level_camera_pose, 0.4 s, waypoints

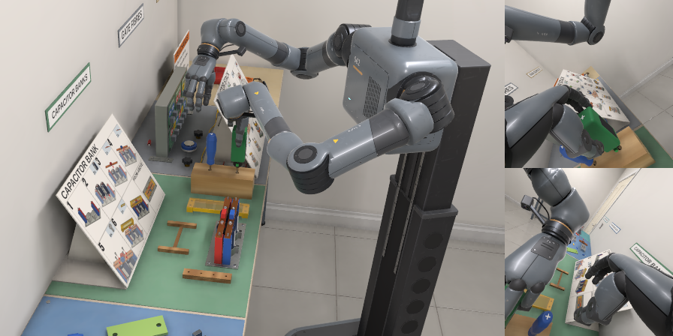R -102 755 1573, -6 98 -20, -34 -21 -92, 59, tips 17 9 124, 27 84 125, 6 84 125, -13 40 66. L 16 845 1569, 1 98 20, -8 20 -98, 62, tips 16 -8 123, 27 -86 125, 6 -87 125, -13 -40 66. Base. Camera 1056, 3 52 85, 100 -6 0
R474689643494598480466479408059t500500500i500500500m500500500r500500500 L504711642501598520492520402062t500500500i500500500m500500500r500500500 B500500500

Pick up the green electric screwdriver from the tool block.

Rt500499500 L504711642501598520492520402048t500493500i500508500m500508500
